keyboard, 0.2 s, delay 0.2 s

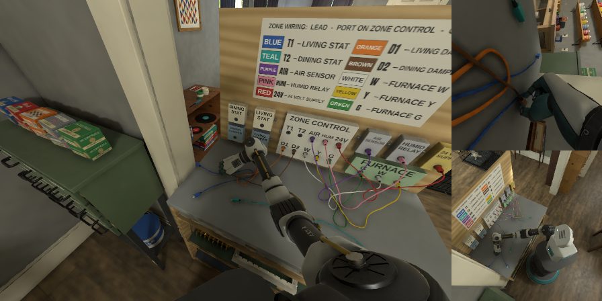R -6 610 551, -49 73 48, -69 0 -72, 10, tips 15 29 124, 15 64 126, 7 43 74, -10 41 66, -22 39 60. Base. Head -25 39. Camera 1474, 1 65 76, 100 -1 0

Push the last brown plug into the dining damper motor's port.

> x10 thumb 0 3 0 index 0 -1 0
